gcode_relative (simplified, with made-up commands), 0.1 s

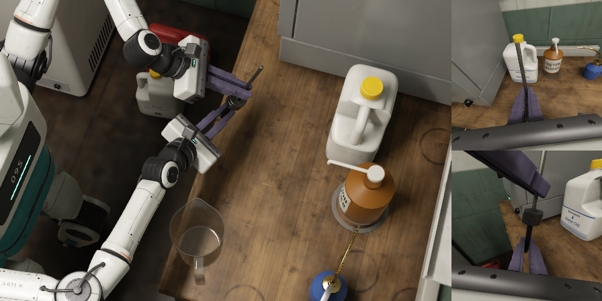R 483 322 130, 28 86 -43, 88 -41 -25, 11. L 524 332 246, 76 19 -62, 24 -97 1, 7. Camera 716 -372 1702, -12 36 -93, 95 30 -1

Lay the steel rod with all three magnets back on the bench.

T1 G91 G1 X0.0 Y0.0 Z0.0 A0.0 B0.0 C0.0 S48.0
T2 G91 G1 X0.0 Y0.0 Z0.0 A0.0 B0.0 C0.0 S0.0
